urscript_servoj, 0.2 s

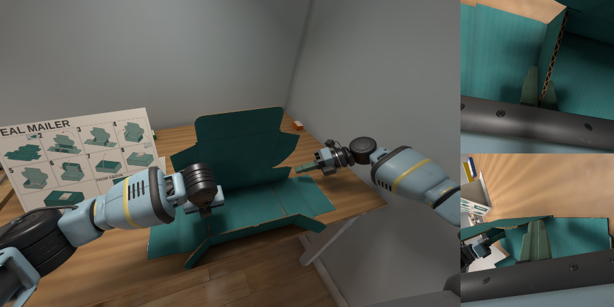R joints 76 55 -56 69 125 -65 -6, 584 -331 852, 23 79 -57, 8 -60 -80, 0. L joints 90 17 -80 100 52 -94 86, 486 30 817, 23 3 -97, 13 -99 0, 2. Torso joints 411. Base. Head -8 42. Camera 191 -12 1325, 74 -10 -67, -14 -99 0
servoj([1.3281, 0.9660, -0.9720, 1.2070, 2.1846, -1.1381, -0.1117]) # right
rq_move(255) # right
servoj([1.5648, 0.2963, -1.4014, 1.7382, 0.9079, -1.6475, 1.4947]) # left
rq_move(250) # left
set_torso([0.411])
set_base([0.000, 0.000, 0.0000])
set_head([-0.1386, 0.7329])

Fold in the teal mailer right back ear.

servoj([1.3954, 0.8276, -0.9726, 1.0200, 2.1599, -1.1889, -0.1453]) # right
servoj([1.5485, 0.2952, -1.4129, 1.7032, 0.9036, -1.6179, 1.4720]) # left
rq_move(255) # left
set_base([0.000, 0.000, -0.0001])
set_head([-0.1404, 0.7327])
